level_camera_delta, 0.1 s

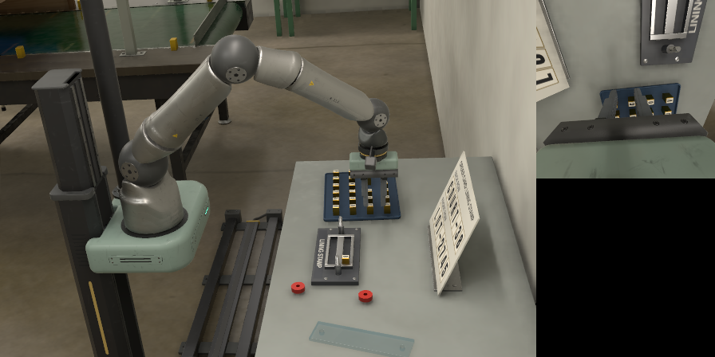R 172 914 1599, -1 100 0, -100 -1 10, 30. Base. Camera 977, -4 46 89, 100 9 0

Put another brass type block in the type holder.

R522502547500499500500 B500500500
